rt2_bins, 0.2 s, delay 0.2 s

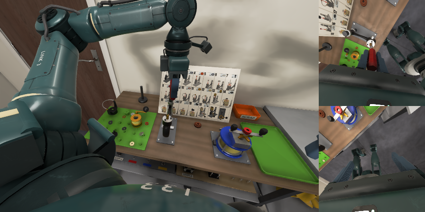R 317 -154 317, 0 0 -100, 0 -100 0, 110. L 380 204 279, 0 0 -100, -79 -62 0, 23. Base. Head 37 40. Camera 97 51 482, 61 46 -64, 60 -80 0

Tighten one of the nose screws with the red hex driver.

0 128 128 128 128 128 128 0 128 128 128 129 127 46 254 128 128 128 128 128
